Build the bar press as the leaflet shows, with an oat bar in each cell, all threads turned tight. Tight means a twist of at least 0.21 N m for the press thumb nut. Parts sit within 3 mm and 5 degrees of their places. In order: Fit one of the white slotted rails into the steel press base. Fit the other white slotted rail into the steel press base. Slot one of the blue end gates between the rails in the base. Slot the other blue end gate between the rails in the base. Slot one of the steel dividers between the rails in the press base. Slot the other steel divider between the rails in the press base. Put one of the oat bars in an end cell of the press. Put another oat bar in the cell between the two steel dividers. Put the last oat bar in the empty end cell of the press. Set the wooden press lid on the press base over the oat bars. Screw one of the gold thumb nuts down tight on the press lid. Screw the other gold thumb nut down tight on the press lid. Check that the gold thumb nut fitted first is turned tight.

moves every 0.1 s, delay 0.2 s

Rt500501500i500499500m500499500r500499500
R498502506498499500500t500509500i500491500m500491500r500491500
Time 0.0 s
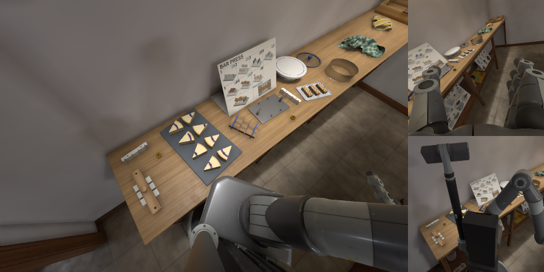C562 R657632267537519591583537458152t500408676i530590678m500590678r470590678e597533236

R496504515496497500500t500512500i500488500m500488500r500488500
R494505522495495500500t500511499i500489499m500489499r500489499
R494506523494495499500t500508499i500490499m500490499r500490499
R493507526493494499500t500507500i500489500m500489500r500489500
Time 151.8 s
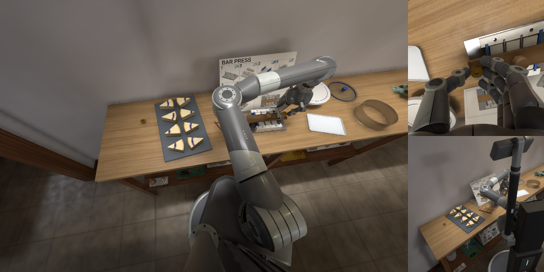C562 R614667376500600500402500519025t500476676i530518677m500525679r470517677e522608341

R500500500500461500500t500496500i500505500m500505500r500505500
R500500500500449500500t500496500i500506501m500502500r500507501
R500499500500444500500t500498500i500505501m500499500
R501499500500443500500i500504501r500504501
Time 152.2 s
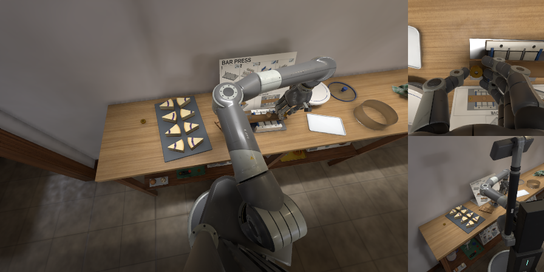C562 R614668375500600500402500482032t500473676i530521677m500528679r470521677e522603340

R500499500500444500500e505470493
R500499500500444500500m500499499
R500500499500443499500r500501500
R500500500500443500500
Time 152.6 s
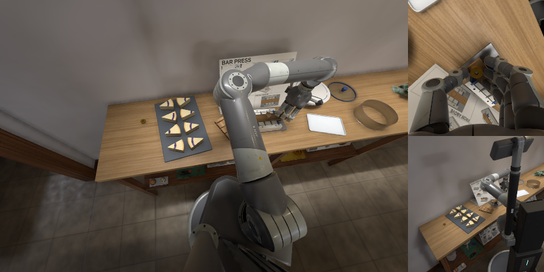C562 R614668376499600500450500414034t500471676i530526678m500527679r470526678e524588337

R500499500500444500500e512472490
R500499500500443500500
R499500499500443500500
R500499500500444500500
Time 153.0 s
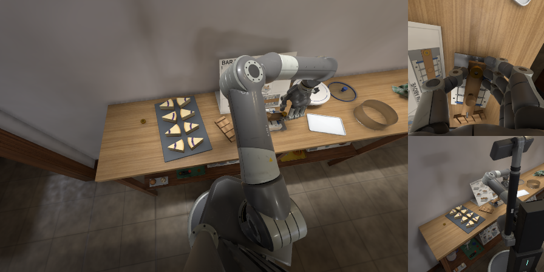C562 R614668376500600500533500406033t500471676i530526678m500527678r470527678e529574333

R500499500500444500500e516476488
R500499500501444500500
R500500500500443500500
R501500500500443500500
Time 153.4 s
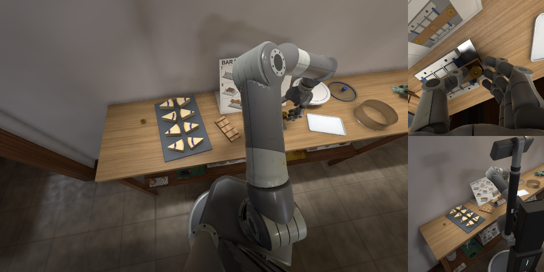C562 R614668376500600500594500465033t500471676i530526678m500527678r470527678e536562328

R500500500500443500500e519483488
R500499499500444500500
R500499500500444500500
R501499500500444500500
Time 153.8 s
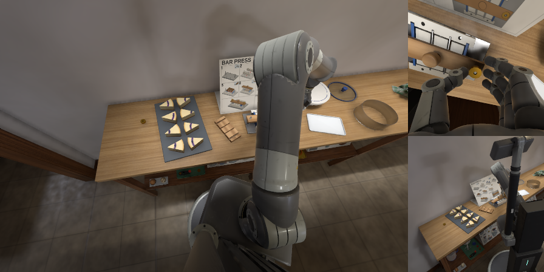C562 R614668376500600500587500550033t500471676i530526678m500527678r470527678e545553322

R500500500500443500500e518490489
R499500500500443500500
R499500500500444500500
R501499500500444500500
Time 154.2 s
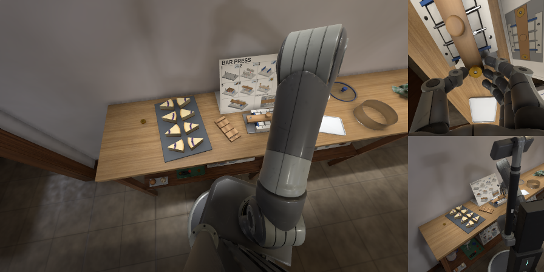C562 R614668376500600500518500598033t500471676i530526678m500527678r470527678e554547316

R501500499500444500500e517495491
R500500500500444500500
R499500500499443500500
R500499500500443500500
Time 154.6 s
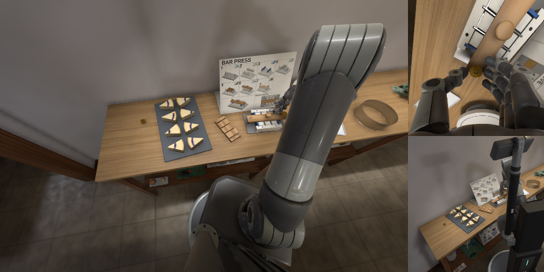C562 R614668376500600500437500577033t500471676i530526678m500527678r470527678e562544311

R501500500500445501500e515497492
R500500500500447500500
R499500501500455500500
R500500500500467500500
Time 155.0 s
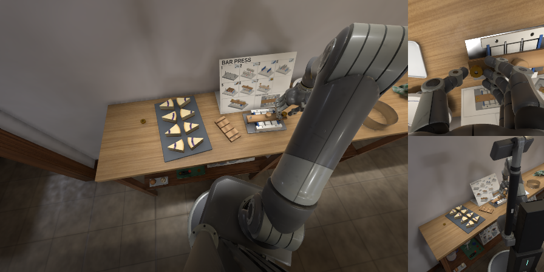C562 R614668376500600500400500502033t500471676i530526678m500527678r470527678e569542308

R501500500500482500500
R500500500500494500500
hold
hold
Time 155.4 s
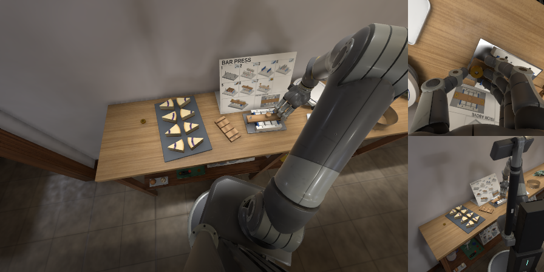C562 R614668376500600500412500452033t500471676i530526678m500527678r470527678e573542305

Rt500504500i500497500m500497500r500496500
Rt500505500i500495500m500496500r500495500
R500500499500501500500t500505500m500496500r500495500
R500500499500503500500t500501500i500501500m500501500r500500499
R500500500500512500500t500504498i500500499m500498499r500499499
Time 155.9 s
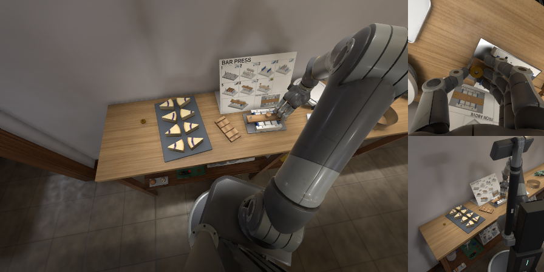C562 R614668376500600500413500451029t500473676i530524678m500525678r470524678e574542305

R500500500500524500500t500508497i500498499m500496499r500497499
R500500500500538500500t500510496i500495499m500494498r500496499
R500500500500549500500i500496499
R499500500500554500500t500509497i500496499m500493498r500496499
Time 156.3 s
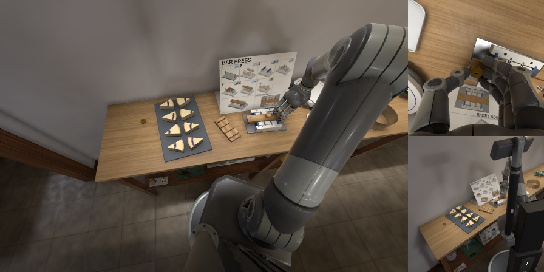C562 R614668376500600500405500469026t500476675i530523677m500525678r470522677e572542306

R499499500500556500500m500492498
R499499500500557500500
R499500501500557500500
R499499501500557500500e480506511
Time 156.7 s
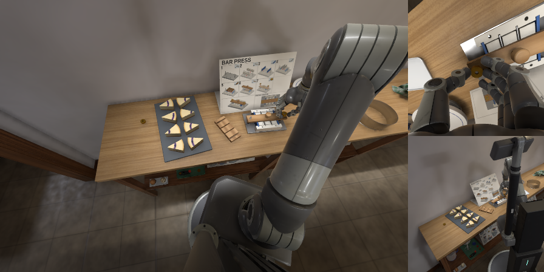C562 R614668375500600500412500547025t500477675i530518676m500525678r470518676e567543309

R499499501500557500500
R499500502500556500500m500492498
R500499502500557500500t500509497
R500499502500557499500e479510512
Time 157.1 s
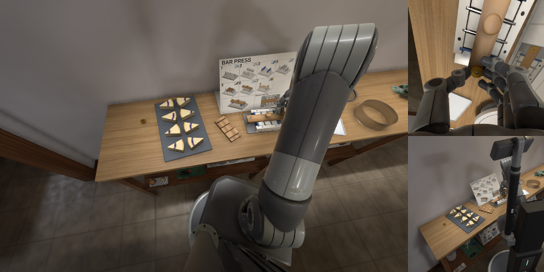C562 R614668375500600500479500598024t500477675i530517676m500524678r470517676e559545313

R500500502500557499500
R501500501500556500500
R501499501500557500500e479515513
R501499501500557499500i500499500
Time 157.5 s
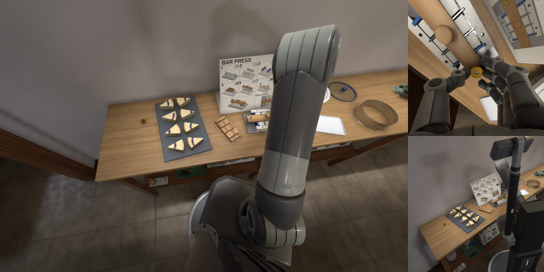C562 R614668375500600500561500579024t500477675i530517676m500524678r470517676e551549318

R501500501500556499500
R502500501500557500500m500492498e479520514
R502500501500557500500r500499500
R502500500500557499500
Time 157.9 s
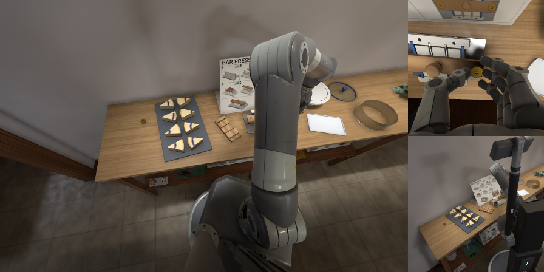C562 R614668375500600500600500504024t500477675i530517676m500525678r470517676e542556324

R502500500500556499500m500491497e481526513
R502500499500557500500
R502500499500557500500
R502500499500557500500e485532513
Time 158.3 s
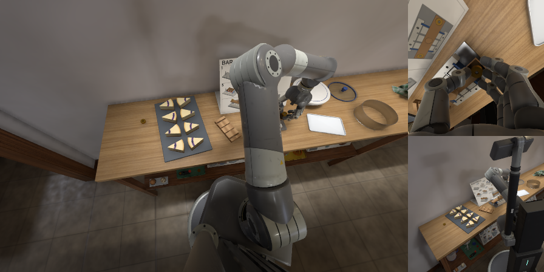C562 R614668376500600500567500426024t500477675i530517676m500525678r470516676e533566330

R501500499500557500500m500490497
R501500499499557500500
R501500498499557500500t500509498
R500500499500557500500
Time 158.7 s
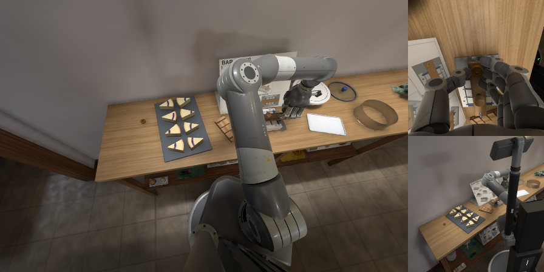C562 R614668376500600501487501401024t500478675i530517676m500525678r470516676e526579335

R500500499500556500500
R500500499500556500500e495534507
R500500499500556500500t500507497m500491497
R499500500500547501500t500506498i500501501m500492498r500501501
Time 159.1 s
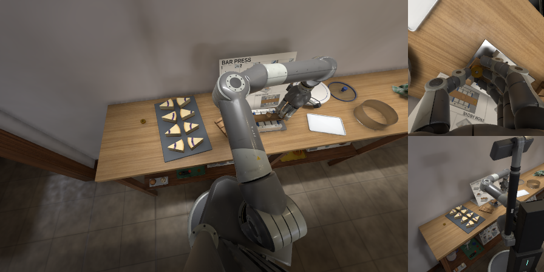C562 R614668376500600500416500446024t500478676i530517676m500525678r470516676e523593338

R499500500500534501500t500505498m500493498e502525504
R499500500500519501500m500492498
Rt500505499i500501500r500501500
Rm500493498
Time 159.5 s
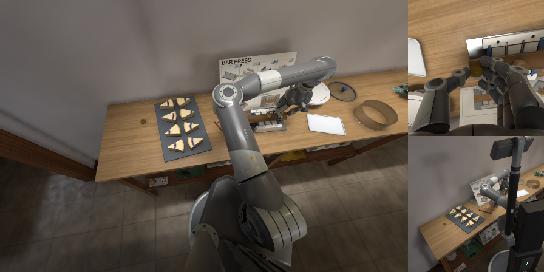C562 R614668376500600500401500514024t500477676i530517677m500525678r470517677e522607341

R500500500
Rt500505498m500495498
Rt500502499m500498499e500505500
R500500500500498500500t500499500m500501500e501509501
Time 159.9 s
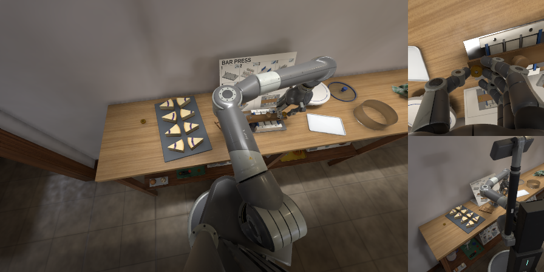C562 R614668376500600500402500519025t500476676i530518677m500524678r470518677e522608341

R500500500500488500500t500498500i500502500m500502500r500502500e499502500
R500500500500477500500t500496500i500504500m500503500r500504500
R500501500500462500500t500495500i500505500m500504500r500505500
R500500500500450500500m500502500
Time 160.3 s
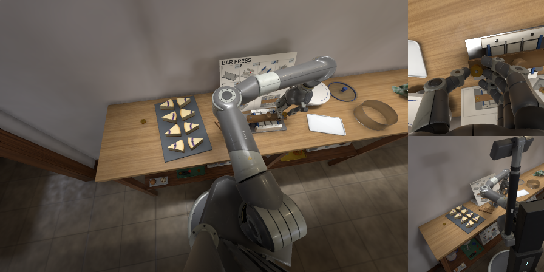C562 R614668375500600500400500507028t500474676i530519677m500526678r470518677e522609341

R500499500500445500500t500498500i500504501m500499500r500505501
R500499500500443500500i500503501m500499500r500504501
R500499500500443500500i500503501r500504501
R500499499500443499500e505470492
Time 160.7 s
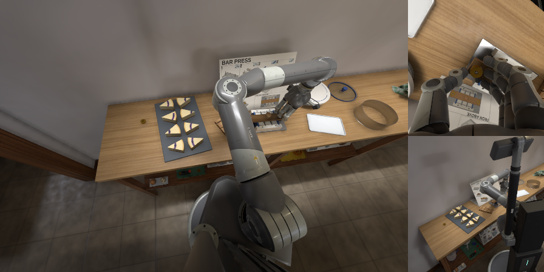C562 R614668376500600500423500436034t500471676i530524677m500528678r470524677e523597340

R500499500500444499500
R500500500500444500500i500501500
R500499500500443500500
R500499499500443500500e511472490
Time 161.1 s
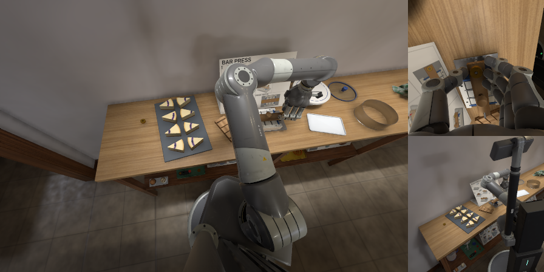C562 R614667376500600500499500400034t500471676i530526678m500527678r470527678e525583336

R500499500500444500500
R500500500500444500500
R500500500500443500500
R500499500500443500500e517476487
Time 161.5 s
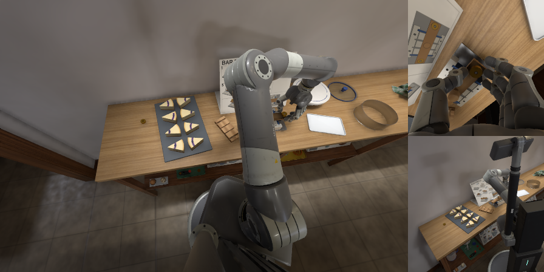C562 R614668376500600500576500435034t500471676i530527678m500527678r470527678e531570331

R500499500500444500500
R500500500500444500500
R500500499500444500500e519482487
R500499499500444500500
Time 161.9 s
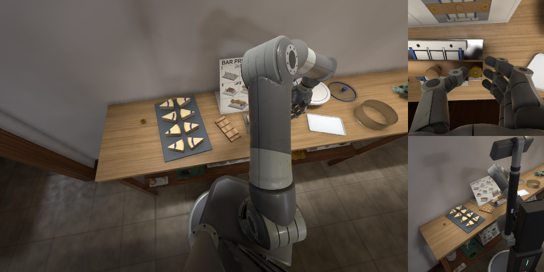C562 R614668376500600500599500517034t500471676i530527678m500527678r470527678e539559325

R499499500500444500500
R500499500500443500500e520487489
R501500500500443501500
R500500500500444500500
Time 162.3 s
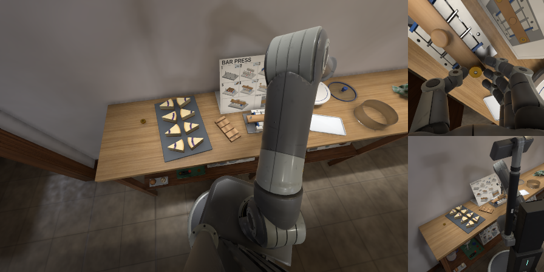C562 R614667376500600500551500586034t500471676i530527678m500527678r470527678e548550319

R500500500500444500500
R499500500500444500500e517493491
R500500500500443500500
R500500500500444500500
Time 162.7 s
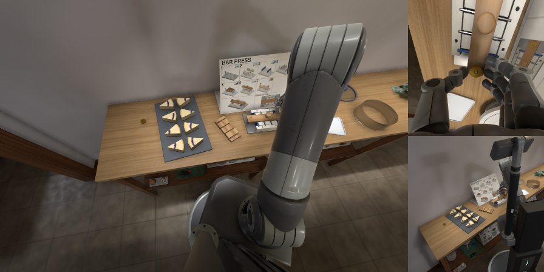C562 R614668376500600500466500594034t500471676i530527678m500527678r470527678e557546314

R501499500500444500500
R500499500500444500500e515497492
R500500500500443500500
R500500500500444500500
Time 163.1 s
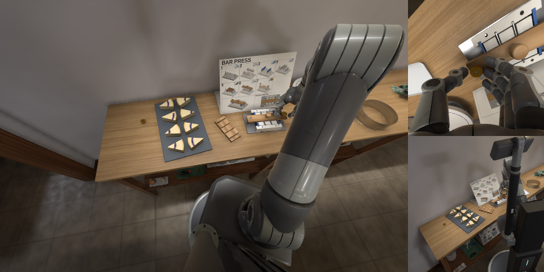C562 R614668376500600500406500535034t500471676i530527678m500527678r470527678e565543310

R501500500500454500500
R500500500500466500500
R499500500500481500500
hold
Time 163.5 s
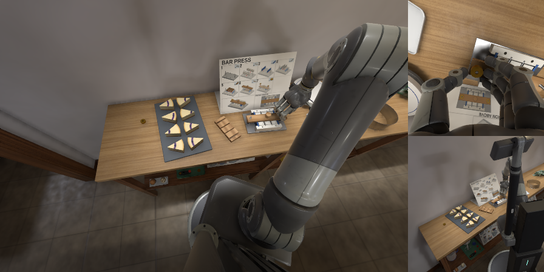C562 R614668376500600500408500461034t500471676i530527678m500527678r470527678e571542306

hold
hold
Rt500506500i500495500m500495500r500495500e504500498
hold
Ri500495500m500495500r500495500e505500497
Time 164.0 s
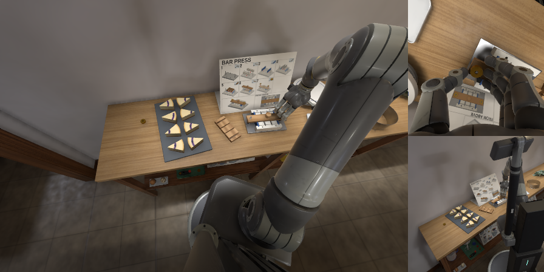C562 R614668376500600500413500451034t500471676i530527678m500527678r470527678e573542305

R500500500500503500500t500502499i500500499m500499499r500500499
R500500500500512500500t500505497i500499499m500497498r500499499
R500500500500524500500t500509496i500497499m500495498r500497499
R500500500500538500500t500510496m500493498r500496499
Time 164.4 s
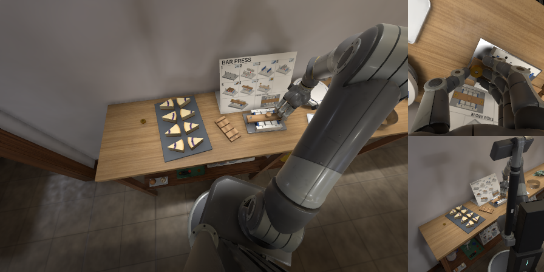C562 R614667376500600500412500453027t500475676i530522678m500525679r470522678e575542304

R500500500500549500500t500509497i500496499r500496499
R499500500500554500500m500492498
R499500500500556500500t500508498m500491498
R499500500500557500500r500499500
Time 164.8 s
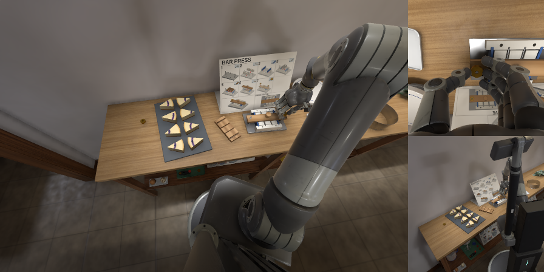C562 R614668376500600500400500505024t500478674i530519677m500525678r470519677e571542307

R499500501500557500500
R499500501500557500500t500509497i500499500r500499500e481505511
R499500501500557500500
R499500501500557500500r500499500
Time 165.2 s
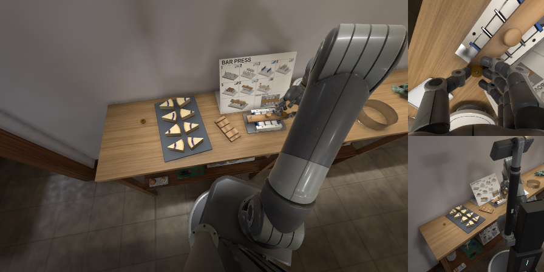C562 R614667375500600500440500580024t500477675i530518676m500524678r470518676e565543310

R500500501500556500500i500499500
R500500502500556500500m500491498e479509512
R500500502500557499500
R501500502500557499500t500510497
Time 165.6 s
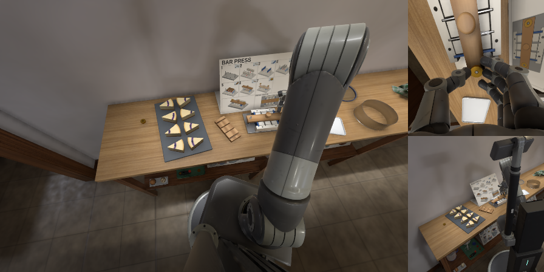C562 R614668375500600500522500598024t500477675i530517676m500524678r470517676e557546314

R501500501500557500500
R501500501501556500500t500509497e479515513
R501500501500557499500
R501501501500557499500t500508497i500501500m500492497
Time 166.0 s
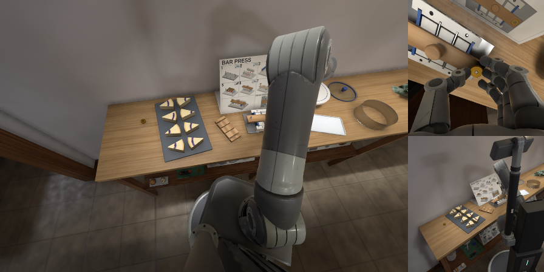C562 R614668375500600499589501546024t500477675i530516676m500524679r470516676e548551320

R502501501500557500500t500508498
R502500500500557500500t500507498
R502501500500557499500e479526514
R501501499500557499500
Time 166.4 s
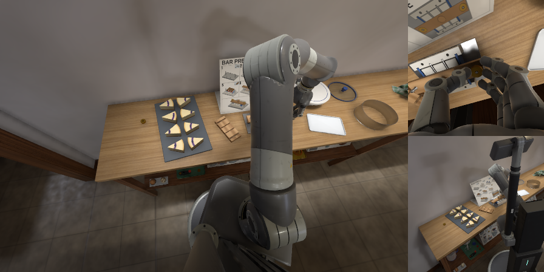C562 R614667376499600500592500462023t500478675i530517676m500524679r470516676e539559326

R501500499500557500500
R502501499500556500500
R501501499499557500500e485532513
R501500499499557500500
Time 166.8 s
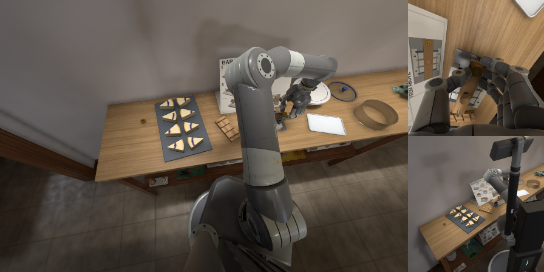C562 R614667376500600501530501405024t500478675i530517676m500524678r470516676e531569331

R501501499500557500500
R500501499500556500500
R500501499500556500500e492534509
R500501499500557500500
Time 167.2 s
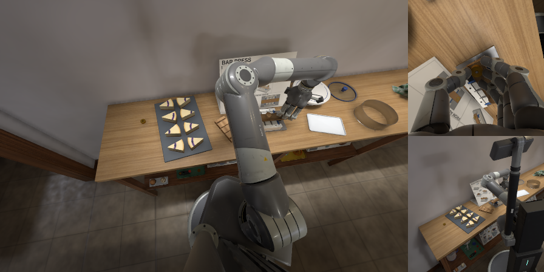C562 R614667376500600500446500416023t500478675i530517676m500524678r470516676e525583336

R500501500500556501500e498536508
R500501500500546501500e501534507
R500501500500534501500e501531505
R499500500500519500500
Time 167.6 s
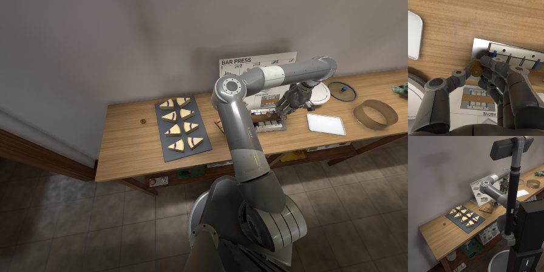C562 R614667376500600500401500486023t500478675i530517676m500524678r470516676e522598340

hold
hold
R500501500t500505498m500493498r500501500e502505501
R500501500500497501500t500502499m500497499r500501500e501509501
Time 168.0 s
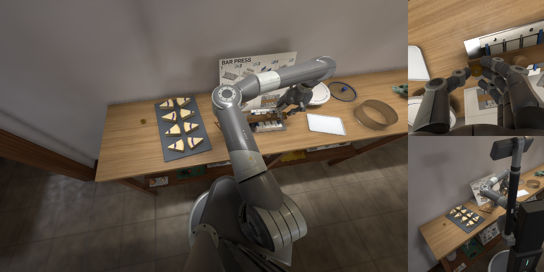C562 R614667376501600500402501519023t500478675i530517676m500524678r470516676e522607341

R500501500500487501500t500499500i500501500m500501500
R500501500500475500500t500498500i500502500m500502500r500502500
R500500500500460500500t500497500i500504500m500503500r500503500
R499500500500449500500t500496500i500505500m500504500r500504500
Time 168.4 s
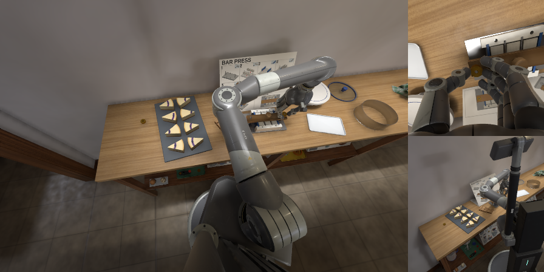C562 R614668375500600500401500511025t500477675i530518676m500524678r470517676e522608341

R500500500500444500500m500503500
R500499500500443500500m500499500r500504500
R500499500500442500500t500498500i500503501m500499500r500504501e505469493
R500499500500443499500i500503501r500504501
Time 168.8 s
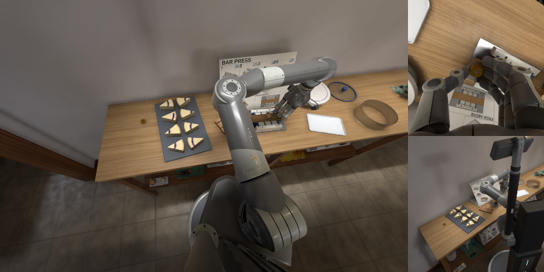C562 R614668376500600500418500443032t500473675i530522676m500528678r470521676e523596339

R500500500500443499500i500503501r500504501
R500499499500443500500i500502501
R500499499500443500500i500502501r500502501
R501499500500443500500e513472489
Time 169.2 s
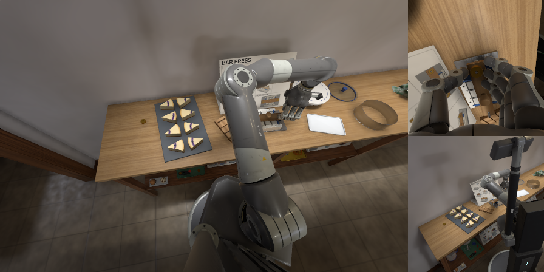C562 R614668376500600500492500400033t500471676i530525677m500527678r470525677e526581336

R500500500500443500500
R500500500500443500500
R500499500500443500500e516475487
R500499500500443500500
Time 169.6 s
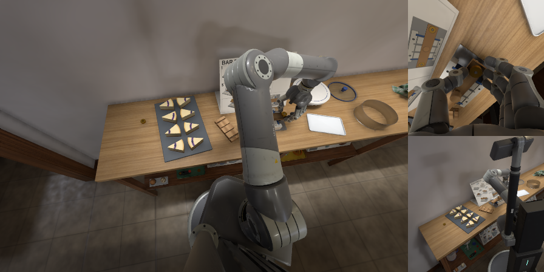C562 R614668375500600500564500423033t500471676i530527678m500527678r470527678e532568331

R499500500500443500500
R500499500500443500500e519480487
R501499500500444500500
R500500500500443500500
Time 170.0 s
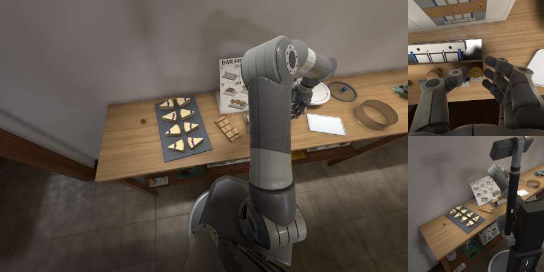C562 R614668375500600500599500511033t500471676i530527678m500527678r470527678e540557324

R500500500500443500500e520486487
R500499499500443500500
R500499500500444500500
R500500500500445500500e518491490
